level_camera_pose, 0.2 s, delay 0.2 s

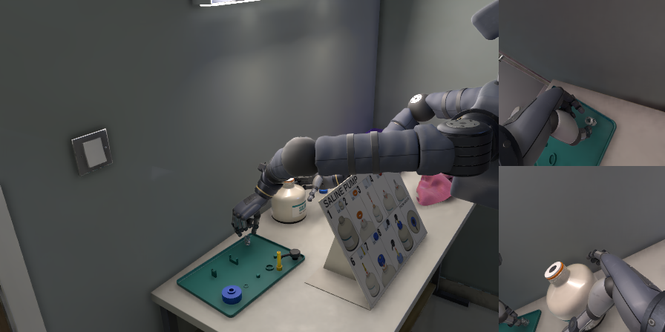R 123 689 1350, -83 39 -41, -44 0 90, 96, tips 15 -30 113, 21 123 113, 4 123 114, -13 124 110, -29 119 91. L -49 725 1163, 0 100 0, 96 0 28, 16, tips 15 -25 125, 15 -69 125, 7 -44 74, -10 -40 66, -22 -39 59. Base. Camera 775, -2 40 92, 100 6 0
R531672587417539459456500590096t500500500i500500500m500500500r500500500l500500500 L488681541500600500596500528016t500500500i500500500m500500500r500500500l500500500 B500500500

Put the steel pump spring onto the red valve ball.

Rr500501499l500501498 L487686541500600500596500528016
